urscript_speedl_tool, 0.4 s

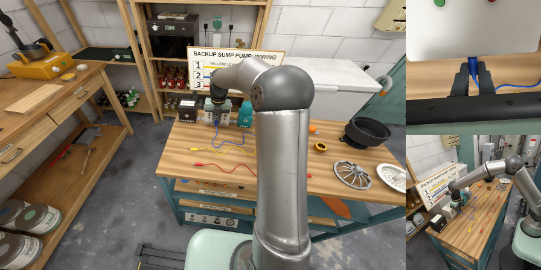R 66 520 564, 0 100 0, 99 0 -12, 13. Base. Camera 581, 0 74 67, 100 0 0

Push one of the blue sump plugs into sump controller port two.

speedl(in_tool([0.003, 0.002, 0.003, 0.01, 0.00, 0.01]), a=5)
rq_move(255)
set_base([0.000, 0.000, 0.000])
